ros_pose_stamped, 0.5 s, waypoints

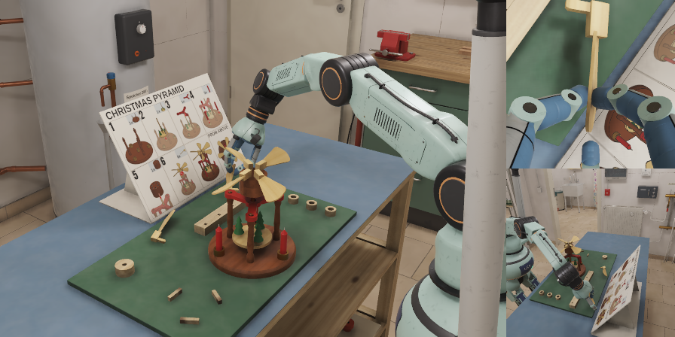R 646 -209 62, 20 40 -89, 95 15 28, 35, tips 0 -8 147, 7 5 145, -52 30 147. Base. Camera -161 903 738, 50 -75 -44, -83 -56 2
pose: {position: {x: 0.6464, y: -0.2085, z: 0.0622}, orientation: {x: -0.611, y: -0.758, z: -0.224, w: 0.048}}
gripper: {position: 0.0349}
thumb: {thumb_x: 0.0000, thumb_y: -0.0082, thumb_z: 0.1474}
index: {index_x: 0.0068, index_y: 0.0047, index_z: 0.1451}
middle: {middle_x: -0.0518, middle_y: 0.0299, middle_z: 0.1466}
base: {forward: 0.0000, left: 0.0000, turn_left: 0.000}

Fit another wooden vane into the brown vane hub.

pose: {position: {x: 0.6080, y: -0.1994, z: 0.0839}, orientation: {x: -0.641, y: -0.729, z: -0.238, w: 0.034}}
gripper: {position: 0.0199}
thumb: {thumb_x: 0.0000, thumb_y: -0.0054, thumb_z: 0.1462}
index: {index_x: 0.0024, index_y: -0.0009, index_z: 0.1416}
middle: {middle_x: -0.0521, middle_y: 0.0300, middle_z: 0.1465}
base: {forward: 0.0000, left: -0.0002, turn_left: 0.000}
